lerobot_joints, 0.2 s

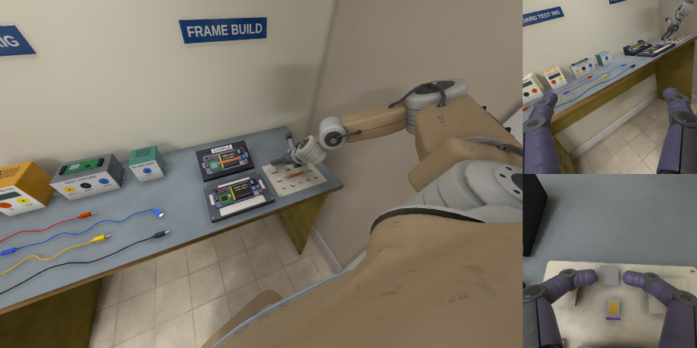R joints 97 70 -124 112 -30 -40 -141, 477 -454 843, 66 -17 -73, -25 -97 0, 28, tips 0 -22 130, 0 22 131. L joints 106 136 -114 94 -59 74 92, 171 483 980, 72 -70 -7, -69 -68 -25, 126, tips 0 75 146, 0 -74 147. Torso joints 460. Base. Head -37 45. Camera 86 -48 1331, 56 -42 -71, -60 -80 0
{"right_j1.pos": 97.3, "right_j2.pos": 69.9, "right_j3.pos": -123.9, "right_j4.pos": 111.5, "right_j5.pos": -29.5, "right_j6.pos": -40.3, "right_j7.pos": -141.1, "right_grip.pos": 22, "right_thumb_x.pos": 0.0, "right_thumb_y.pos": -22.4, "right_thumb_z.pos": 129.8, "right_index_x.pos": 0.0, "right_index_y.pos": 21.9, "right_index_z.pos": 130.8, "left_j1.pos": 106.2, "left_j2.pos": 136.0, "left_j3.pos": -114.2, "left_j4.pos": 94.0, "left_j5.pos": -59.4, "left_j6.pos": 74.0, "left_j7.pos": 92.1, "left_grip.pos": 100, "left_thumb_x.pos": 0.0, "left_thumb_y.pos": 74.6, "left_thumb_z.pos": 146.0, "left_index_x.pos": 0.0, "left_index_y.pos": -74.1, "left_index_z.pos": 146.5, "t1.pos": 459.7, "forward.pos": 0.0, "left.pos": 0.0, "turn_left.pos": 0.0, "pan.pos": -37.1, "tilt.pos": 45.5}

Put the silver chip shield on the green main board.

{"right_j1.pos": 96.1, "right_j2.pos": 68.7, "right_j3.pos": -124.0, "right_j4.pos": 110.2, "right_j5.pos": -28.5, "right_j6.pos": -40.6, "right_j7.pos": -140.8, "right_grip.pos": 22, "right_thumb_x.pos": 0.0, "right_thumb_y.pos": -22.4, "right_thumb_z.pos": 129.8, "right_index_x.pos": 0.0, "right_index_y.pos": 22.0, "right_index_z.pos": 130.8, "left_j1.pos": 106.2, "left_j2.pos": 136.0, "left_j3.pos": -114.2, "left_j4.pos": 94.0, "left_j5.pos": -59.4, "left_j6.pos": 74.1, "left_j7.pos": 92.1, "left_grip.pos": 100, "left_thumb_x.pos": 0.0, "left_thumb_y.pos": 74.6, "left_thumb_z.pos": 146.0, "left_index_x.pos": 0.0, "left_index_y.pos": -74.1, "left_index_z.pos": 146.5, "t1.pos": 459.7, "forward.pos": 0.1, "left.pos": 0.1, "turn_left.pos": 0.0, "pan.pos": -36.9, "tilt.pos": 45.5}
